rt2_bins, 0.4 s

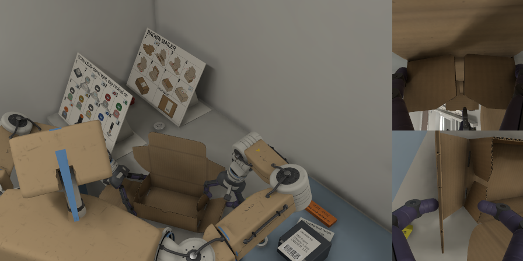R 433 -229 886, 0 34 -94, 0 94 34, 50, tips 0 -33 132, 0 34 134. L 420 45 822, -1 -72 -69, 100 -1 0, 126, tips 0 85 140, 0 -77 145. Base. Camera -470 -447 1983, 72 24 -65, 31 -95 0

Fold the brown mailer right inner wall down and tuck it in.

0 128 56 123 127 129 128 150 128 126 128 128 128 128 128 128 128 128 128 128 0 128 128 128 128 128 128 128 128 128
